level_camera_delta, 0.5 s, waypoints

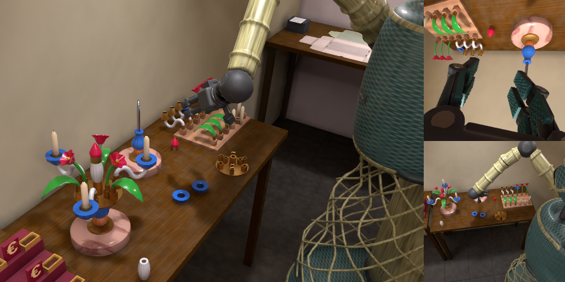R 6 622 1185, -42 63 65, -85 0 -53, 59. Base. Camera 885, 4 53 85, 100 -8 0

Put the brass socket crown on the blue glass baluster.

R645542496501476500500 B500500500
